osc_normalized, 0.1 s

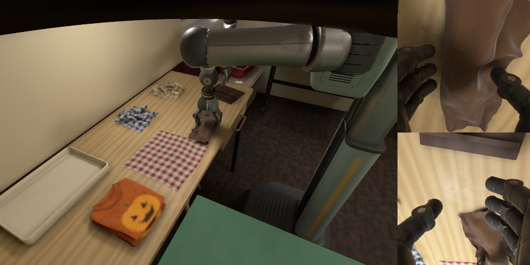R 529 -165 922, 14 -1 -99, -99 3 -15, 48, tips 0 -34 145, 23 32 146, 0 32 147, -23 32 146. L 478 83 820, 0 -1 -100, 96 28 0, 63, tips 0 41 145, 23 -40 147, 0 -40 147, -23 -40 146. Base. Camera 173 842 1446, 32 -70 -64, -91 -42 1

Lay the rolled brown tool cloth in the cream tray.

[0.000, 0.000, 0.000, 0.000, 0.000, 0.000, 0.22, 0.000, 0.000, 0.000, 0.000, 0.000, 0.000, 0.000, 0.000, 0.000, 0.000, 0.000, 0.000, -0.003, 0.000, -0.015, 0.000, 0.000, 0.000, -0.01, 0.000, 0.000, 0.000, 0.000, 0.000, 0.000, 0.000, 0.000, 0.000, 0.000, 0.000, 0.000, 0.000, 0.000, 0.000]
